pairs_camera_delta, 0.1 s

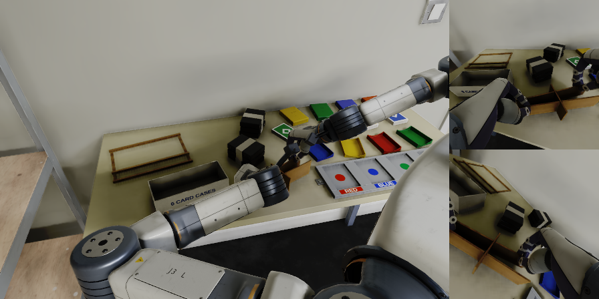R 215 25 917, -8 75 66, -57 -58 58, 0, tips 15 41 124, 24 53 125, 7 54 125, -10 43 56, -22 42 51. L 100 101 831, 38 44 81, 69 45 -57, 0, tips 16 -41 124, 19 -53 125, 6 -45 63, -10 -42 56, -22 -42 51. Base. Camera 671, -3 -78 -63

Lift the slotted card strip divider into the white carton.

R: position x=+1 y=+0 z=+0 thumb thumb_x=+2 thumb_y=+18 thumb_z=-8 index index_x=-2 index_y=-8 index_z=-3 middle middle_x=-2 middle_y=-8 middle_z=-5 ring ring_x=+0 ring_y=+0 ring_z=+0 little little_x=+0 little_y=+0 little_z=+0 | L: position x=+1 y=+0 z=+0 rotation rx=+0.2 ry=+0.0 rz=+0.0 thumb thumb_x=+4 thumb_y=-18 thumb_z=-7 index index_x=+1 index_y=+19 index_z=-9 middle middle_x=+0 middle_y=+0 middle_z=+0 ring ring_x=+0 ring_y=-1 ring_z=+0 little little_x=+0 little_y=+0 little_z=+0 | base forward=+0 left=+0 turn_left=+0.0
